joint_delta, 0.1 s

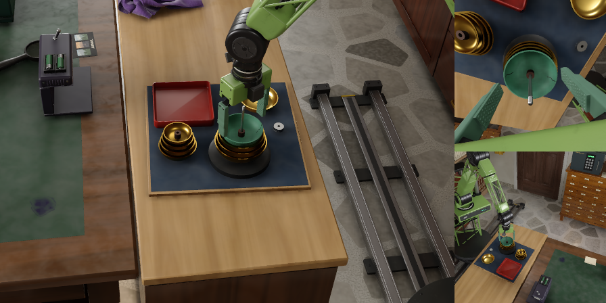R joints -5 32 117 0 32 -144, 739 58 135, 0 0 -100, -51 -86 0, 104. Torso joints 581. Camera 399 1276 1332, 20 -67 -72, -94 -34 5

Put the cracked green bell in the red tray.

R500509505500485500500
